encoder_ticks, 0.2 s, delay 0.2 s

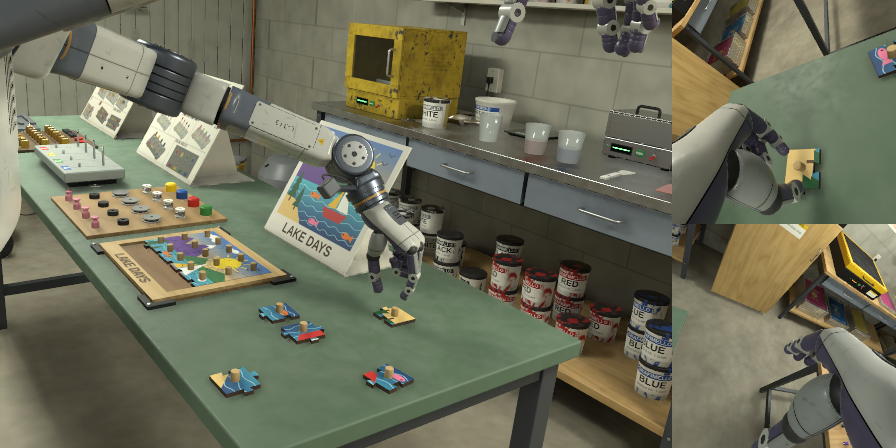R joints 110 17 -82 83 -106 91 -116, 608 -14 468, 0 0 -100, 100 0 0, 96, tips 15 -12 123, 21 106 124, 4 106 125, -13 107 122, -28 104 102. L joints 63 55 -82 67 -71 41 134, 621 362 52, -1 -1 -100, -73 68 0, 17, tips 15 -24 125, 15 -69 125, 7 -43 74, -10 -40 66, -21 -39 59. Torso joints 791. Camera 247 -568 478, 27 91 -31, 96 -26 7
3303,2247,1120,2993,840,3087,730,96,15,-12,123,21,106,124,4,106,125,-13,107,122,-28,104,102,2759,2676,1115,2815,1244,2516,3568,17,15,-24,125,15,-69,125,7,-43,74,-10,-40,66,-21,-39,59,791

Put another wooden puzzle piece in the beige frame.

3303,2247,1120,2992,840,3086,730,96,15,-12,123,21,106,124,4,106,125,-13,107,122,-28,104,102,2757,2657,1101,2802,1218,2480,3610,17,15,-24,124,15,-70,125,7,-43,74,-10,-41,66,-21,-39,60,791
